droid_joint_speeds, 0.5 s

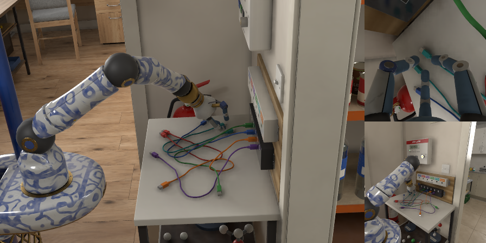R joints 5 51 51 97 85 -30 73, 627 323 913, 56 31 -77, -68 -36 -64, 27, tips 0 -21 147, 19 11 147, -19 11 147. Torso joints 515. Base. Camera 553 -1216 1763, -4 88 -48, 100 1 -6

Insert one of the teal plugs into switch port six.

[-0.05, 0.19, -0.05, -0.19, 0.00, 0.09, -0.21, 0.81, 0.000, 0.000, 0.000, 0.000, 0.000, 0.000, 0.000, 0.000, 0.000, 0.000, 0.000, 0.000, 0.000]
